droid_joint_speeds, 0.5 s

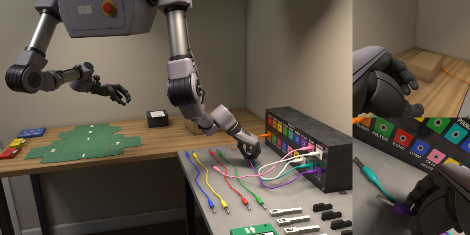R joints -25 10 81 -37 -49 103, 249 -431 37, 9 1 -100, 30 -95 2, 6, tips 15 39 122, 22 61 125, 5 59 124, -12 42 56, -28 39 51. L joints -43 5 135 52 -46 -11, 258 131 253, 11 -66 -75, -97 8 -21, 22, tips 15 -28 124, 22 -65 125, 5 -66 125, -11 -40 66, -27 -38 59. Torso joints 685. Base. Camera -987 -615 596, 89 36 -29, 36 -93 -6

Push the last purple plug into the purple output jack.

[-0.03, 0.09, 0.63, 0.34, -1.08, 0.37, 1.00, 0.001, 0.013, -0.011, 0.000, -0.005, -0.003, 0.000, -0.004, -0.004, 0.000, 0.000, 0.000, 0.000, 0.000, 0.000, 0.00, 0.00, 0.00, 0.00, 0.00, 0.00, 0.77, 0.000, 0.000, 0.000, 0.000, 0.000, 0.000, 0.000, 0.000, 0.000, 0.000, 0.000, 0.000, 0.000, 0.000, 0.000, 0.000, 0.000, 0.000, 0.000]
